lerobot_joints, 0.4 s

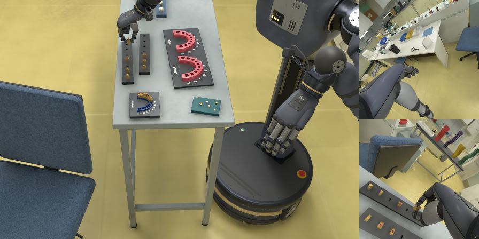R joints 30 99 -59 120 39 -53 88, 406 -509 95, 0 0 -100, 78 -63 0, 4, tips 15 32 125, 16 58 125, 6 44 68, -10 41 60, -22 40 54. L joints 60 48 -24 112 56 -108 34, 533 298 334, 0 0 -100, -100 0 0, 96, tips 15 12 123, 21 -106 124, 4 -106 125, -13 -107 122, -28 -104 102. Torso joints 746. Base. Camera 1223 611 1178, -47 -46 -75, -73 69 3
{"right_j1.pos": 30.3, "right_j2.pos": 98.7, "right_j3.pos": -59.1, "right_j4.pos": 119.9, "right_j5.pos": 38.9, "right_j6.pos": -52.7, "right_j7.pos": 88.4, "right_grip.pos": 4, "right_thumb_x.pos": 15.3, "right_thumb_y.pos": 32.3, "right_thumb_z.pos": 124.5, "right_index_x.pos": 15.8, "right_index_y.pos": 57.9, "right_index_z.pos": 125.3, "right_middle_x.pos": 6.5, "right_middle_y.pos": 44.0, "right_middle_z.pos": 67.6, "right_ring_x.pos": -10.1, "right_ring_y.pos": 41.2, "right_ring_z.pos": 60.3, "right_little_x.pos": -21.6, "right_little_y.pos": 40.1, "right_little_z.pos": 54.4, "left_j1.pos": 59.6, "left_j2.pos": 48.4, "left_j3.pos": -23.8, "left_j4.pos": 112.4, "left_j5.pos": 55.6, "left_j6.pos": -107.6, "left_j7.pos": 34.1, "left_grip.pos": 100, "left_thumb_x.pos": 15.0, "left_thumb_y.pos": 12.0, "left_thumb_z.pos": 123.1, "left_index_x.pos": 21.1, "left_index_y.pos": -105.7, "left_index_z.pos": 124.2, "left_middle_x.pos": 4.0, "left_middle_y.pos": -106.2, "left_middle_z.pos": 125.3, "left_ring_x.pos": -12.6, "left_ring_y.pos": -106.9, "left_ring_z.pos": 121.5, "left_little_x.pos": -28.2, "left_little_y.pos": -104.4, "left_little_z.pos": 102.2, "t1.pos": 746.2, "forward.pos": 0.0, "left.pos": 0.0, "turn_left.pos": 0.0}

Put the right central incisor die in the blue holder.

{"right_j1.pos": 30.8, "right_j2.pos": 94.8, "right_j3.pos": -55.8, "right_j4.pos": 122.2, "right_j5.pos": 40.3, "right_j6.pos": -50.8, "right_j7.pos": 76.3, "right_grip.pos": 0, "right_thumb_x.pos": 15.4, "right_thumb_y.pos": 35.5, "right_thumb_z.pos": 123.9, "right_index_x.pos": 15.9, "right_index_y.pos": 54.9, "right_index_z.pos": 124.3, "right_middle_x.pos": 6.5, "right_middle_y.pos": 44.0, "right_middle_z.pos": 68.7, "right_ring_x.pos": -10.2, "right_ring_y.pos": 41.0, "right_ring_z.pos": 60.7, "right_little_x.pos": -21.4, "right_little_y.pos": 40.1, "right_little_z.pos": 54.2, "left_j1.pos": 59.6, "left_j2.pos": 48.4, "left_j3.pos": -23.8, "left_j4.pos": 112.5, "left_j5.pos": 55.6, "left_j6.pos": -107.6, "left_j7.pos": 34.1, "left_grip.pos": 100, "left_thumb_x.pos": 15.0, "left_thumb_y.pos": 12.0, "left_thumb_z.pos": 123.1, "left_index_x.pos": 21.1, "left_index_y.pos": -105.7, "left_index_z.pos": 124.2, "left_middle_x.pos": 4.0, "left_middle_y.pos": -106.2, "left_middle_z.pos": 125.3, "left_ring_x.pos": -12.6, "left_ring_y.pos": -106.9, "left_ring_z.pos": 121.5, "left_little_x.pos": -28.2, "left_little_y.pos": -104.4, "left_little_z.pos": 102.2, "t1.pos": 746.2, "forward.pos": 0.1, "left.pos": 0.0, "turn_left.pos": 0.0}
